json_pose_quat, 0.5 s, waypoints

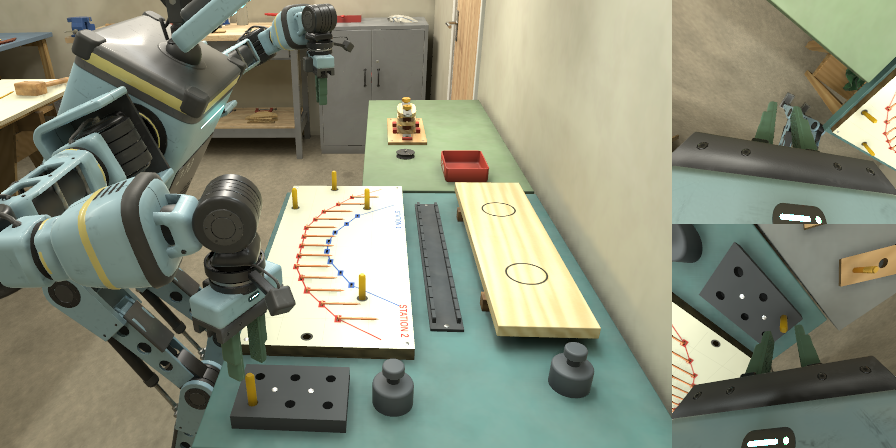R 363 -586 934, 0 0 -100, -49 -87 0, 30. L 362 378 1023, -1 0 -100, 34 -94 0, 21. Base. Camera 531 -1129 1406, -8 89 -45, 100 8 -2
{"right": {"position": [0.363, -0.586, 0.934], "rotation": [0.001, -0.968, 0.252, -0.001], "gripper": 0.030}, "left": {"position": [0.362, 0.378, 1.023], "rotation": [0.000, -0.985, -0.174, 0.003], "gripper": 0.021}, "base": [0.000, 0.000, 0.000]}

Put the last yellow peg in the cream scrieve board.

{"right": {"position": [0.364, -0.585, 0.902]}}
